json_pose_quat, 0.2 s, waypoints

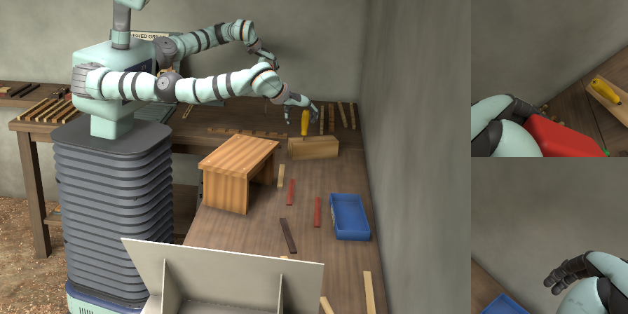R 742 -118 339, 1 37 -93, 91 39 16, 53, tips 13 7 105, 18 72 106, 4 72 105. L 465 360 323, -5 8 -100, -79 -61 -1, 37, tips 13 -14 104, 18 -64 106, 3 -64 105. Base. Camera 1138 -1584 893, -35 84 -41, 92 39 2
{"right": {"position": [0.742, -0.118, 0.339], "rotation": [0.098, -0.530, -0.827, -0.159], "gripper": 0.053, "thumb": [0.013, 0.007, 0.105], "index": [0.018, 0.072, 0.106], "middle": [0.004, 0.072, 0.105]}, "left": {"position": [0.465, 0.360, 0.323], "rotation": [0.026, -0.898, 0.438, 0.042], "gripper": 0.037, "thumb": [0.013, -0.014, 0.104], "index": [0.018, -0.064, 0.106], "middle": [0.003, -0.064, 0.105]}, "base": [0.000, 0.000, 0.000]}

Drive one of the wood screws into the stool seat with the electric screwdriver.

{"right": {"position": [0.742, -0.118, 0.338], "thumb": [0.012, 0.006, 0.105], "middle": [0.004, 0.073, 0.105]}, "left": {"position": [0.438, 0.332, 0.297], "rotation": [0.020, -0.903, 0.427, 0.047], "gripper": 0.023, "thumb": [0.014, -0.026, 0.103], "index": [0.017, -0.055, 0.104], "middle": [0.003, -0.060, 0.104]}}
